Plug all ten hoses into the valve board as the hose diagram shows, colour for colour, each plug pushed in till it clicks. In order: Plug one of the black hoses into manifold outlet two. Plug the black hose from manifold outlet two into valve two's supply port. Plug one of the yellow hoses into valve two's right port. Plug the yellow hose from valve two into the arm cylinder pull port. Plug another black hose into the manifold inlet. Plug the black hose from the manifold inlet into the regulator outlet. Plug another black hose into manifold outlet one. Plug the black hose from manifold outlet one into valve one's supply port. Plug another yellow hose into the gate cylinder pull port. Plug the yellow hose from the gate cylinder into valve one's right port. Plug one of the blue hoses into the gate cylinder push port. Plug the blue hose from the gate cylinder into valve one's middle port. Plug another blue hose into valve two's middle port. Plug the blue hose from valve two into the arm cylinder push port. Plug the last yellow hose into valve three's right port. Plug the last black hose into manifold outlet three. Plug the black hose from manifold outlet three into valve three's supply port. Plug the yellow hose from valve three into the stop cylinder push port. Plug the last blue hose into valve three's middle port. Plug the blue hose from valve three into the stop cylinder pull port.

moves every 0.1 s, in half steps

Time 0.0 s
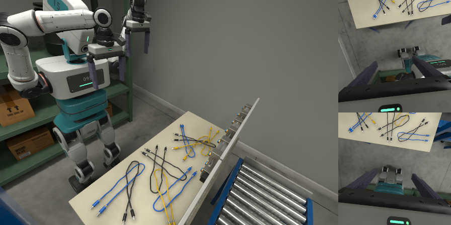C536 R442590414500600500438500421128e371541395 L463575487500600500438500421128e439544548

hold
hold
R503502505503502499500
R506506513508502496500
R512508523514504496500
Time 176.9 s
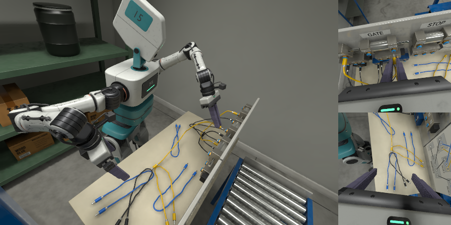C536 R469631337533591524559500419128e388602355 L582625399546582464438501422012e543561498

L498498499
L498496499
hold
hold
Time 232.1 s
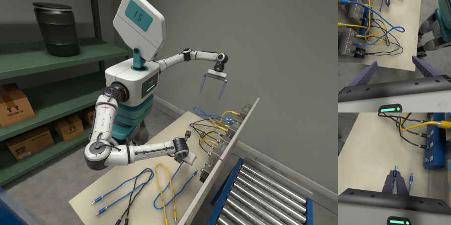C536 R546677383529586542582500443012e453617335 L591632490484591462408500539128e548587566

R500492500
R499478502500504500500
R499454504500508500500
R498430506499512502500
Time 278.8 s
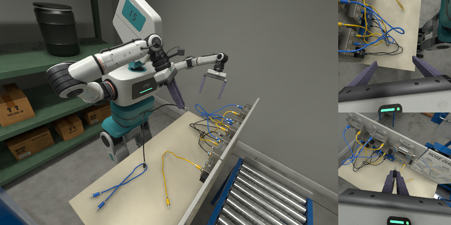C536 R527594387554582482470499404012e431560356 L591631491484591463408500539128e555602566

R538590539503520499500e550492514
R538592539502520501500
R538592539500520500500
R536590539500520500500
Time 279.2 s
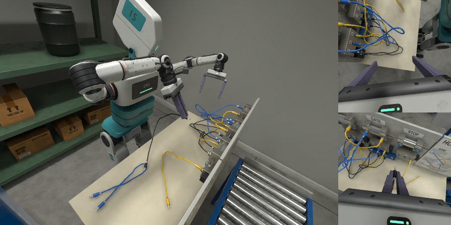C536 R535614396551582474456499410012e444559361 L591631491484591463408500539128e555602566

R536590539501520498500e575498534
R536590539501520498500e577502541
R537590537500518500500e581512543
R537590529502516501500e580522540
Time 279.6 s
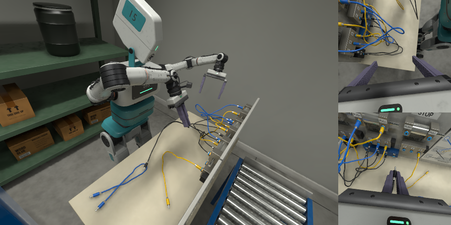C536 R543635404546582467443499418012e462560370 L591631491484591463408500539128e555602566

R539592517501514498500
R543590497501510498500
R544588480
R546588468e537552497
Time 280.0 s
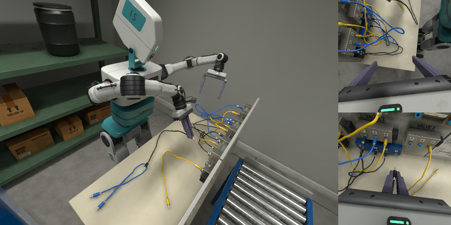C536 R553655402544582465438500422012e476569374 L591631491484591463408500539128e555602566

R548588461e531552495
R551580458e529556495
R554572454e525556493
R558556451e522552497
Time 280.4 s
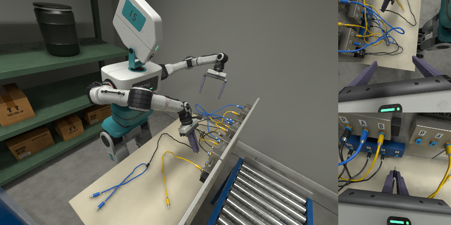C536 R564672393544583465438500422012e483581374 L591631490484591463408500539128e555602566

R555538453e517542499
R541520465
R523508480
R509502490
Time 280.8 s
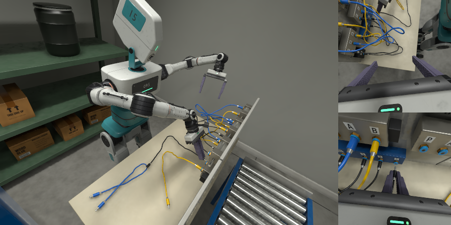C536 R572677387545582465438500421012e486588374 L591631491484591463408500539128e555602566

hold
hold
R501498498
hold
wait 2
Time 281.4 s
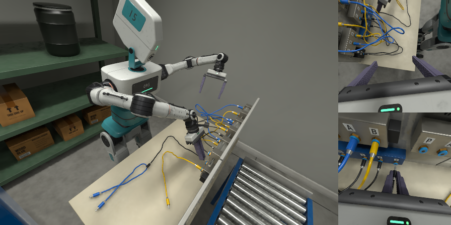C536 R572676387545582465438500421012e486588374 L591631491484591463408500539128e555602566

R506500496
R509500490
R509500492
R508500496
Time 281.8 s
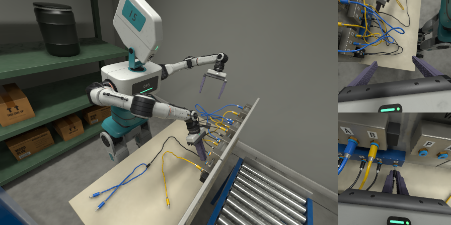C536 R574676385545582465438500421012e486588374 L591631490484591463408500539128e555602566

R508500494
R511500491
R514498488
R515496486
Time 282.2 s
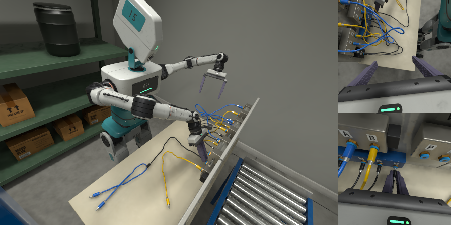C536 R576677384544583466438500421012e486590374 L590631491484591463408500539128e555602566

R512498487
hold
hold
R515498486
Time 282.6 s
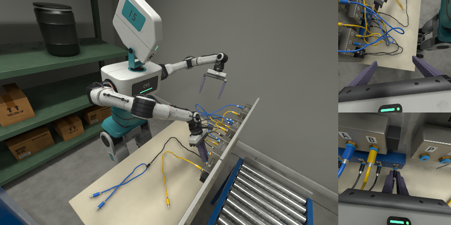C536 R576677384544583466438500421012e486590374 L590631491484591463408500539128e555602566

R521498481
R523498480496500494500
R526500479493500489500
R521500481493500489500
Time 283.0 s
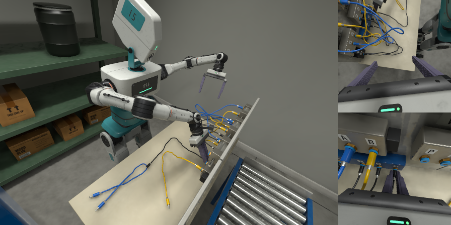C536 R578677383545582464438500422012e487591375 L590631491485591462408500539128e555602566

hold
R521498481502500501500e501500503
R521496481506500506500e506502506
R517496487
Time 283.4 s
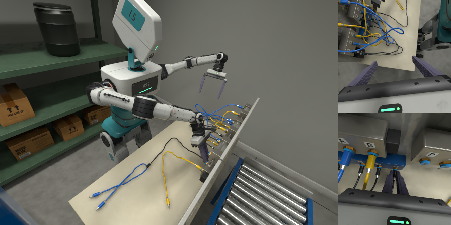C536 R578677383540586468438500422012e487591375 L590631491485591462408500539128e555602566

R512496489496500492500
hold
hold
R506496494
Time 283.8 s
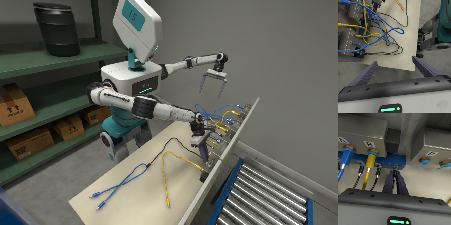C536 R578677383542585467438500422012e487591375 L590631491484591463408500539128e555602566

R503496497496500494516
R501496498
hold
hold
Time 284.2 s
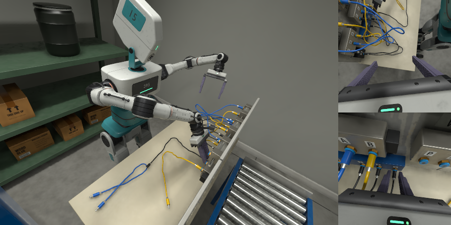C536 R578676383544583466438500422028e487590375 L591631491484591463408500539128e555602566

R499500502500500500500 L499500497500500500460
R497492503 L494502494500500500460
R491480508 L486504485499500502460
R480456517 L471510466497500501500
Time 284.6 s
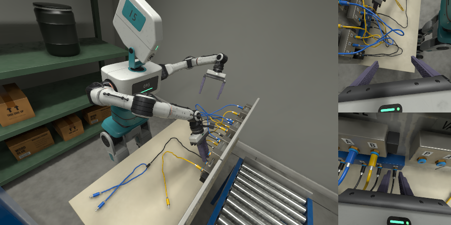C536 R576673384544583466438500422028e486588374 L588632488484591462408500539109e555602566

R466436527 L454514446497500501460
R456420534e473438500 L440518431496500501460
R452412537e468434502 L435520422496502501460
R452410539e465438504 L433522420495502503475e512480483
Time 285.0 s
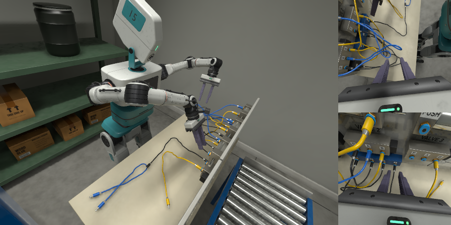C536 R567655392544583466438500421028e480576374 L575637472483590460408500539034e557601564

R450410537e463442503 L433522420495500503500
R449414530501498503500e461448498 L433520420495500503500
R445424520501494503540e451456489 L433524420495500503500
R437444494501484503540e434470464 L433526420495500503500
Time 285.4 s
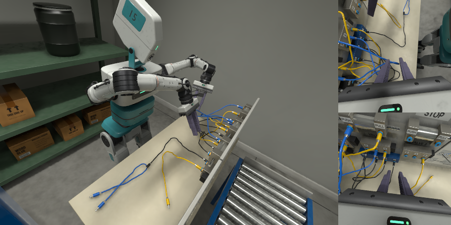C536 R555637397545583468441500419028e470564373 L561642454482589458408500539034e561595557

R428462469503476505540e413488438 L433524420495500503500
R422476450503468505540e394508424 L434524418495500503500
R416486442503464505540e379526419 L434526418495500503500
R413490437503464505540e372538428 L433528420494500500500
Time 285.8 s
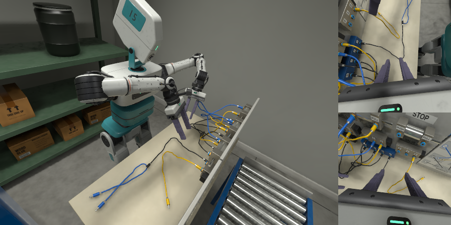C536 R537632386549585480463500407085e447565357 L546648437480587456408499539034e567587544

R413490437502462507540e372548442 L433528420494502500500
R413492437502462507533e374558455 L435528420495502503500
R413494437500462506500e378562469 L436528419495500503500
R413496437500462506500e386564482 L436528419493500502500
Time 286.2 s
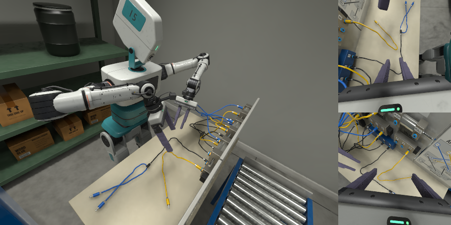C536 R518630372550587495491500400128e419577346 L531654419479586453408499540034e572580522

R411498436500462506500e397564494 L435528420
R411500436500464506500e408558504 L437530421496500501500
R411500436500464506500 L436532419496500501500e487500389
R409502435498462508500 L436532419493500502500e480508391
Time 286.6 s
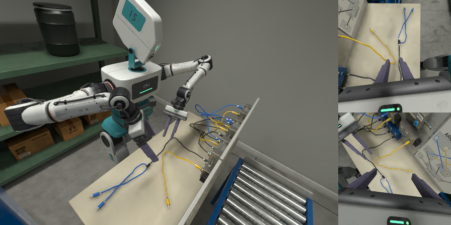C536 R499629358546588509520500402128e398591346 L517661402478584451409499541034e570577497

R409504435498462508500 L438530419
R409506435498462506500 L438532419494500500500
R411508436498462506500 L438532419493500502500
R418508440498466506500 L442528427e460524416
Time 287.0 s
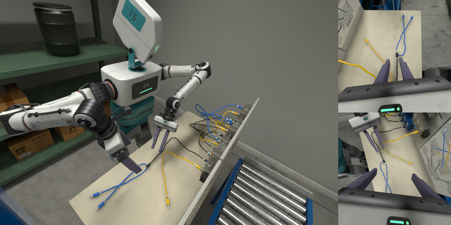C536 R479630344539590520547499412128e387599350 L503668385476582449409499541034e563581475

R429508448498470506500 L453524437496500501500e461518431
R449506463498480506500 L468518456
R471504478499490504500 L485510474
L497502489
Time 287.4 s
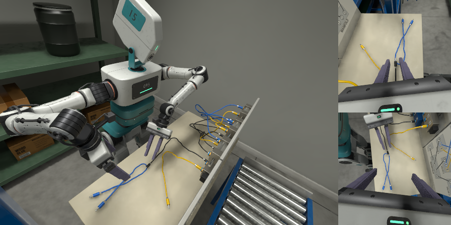C536 R470631337534591525559500419128e385601351 L496672377476582448409500541034e557584464

R497500497
R501500498497500501500 L501500498
R500500500 L501500498
hold
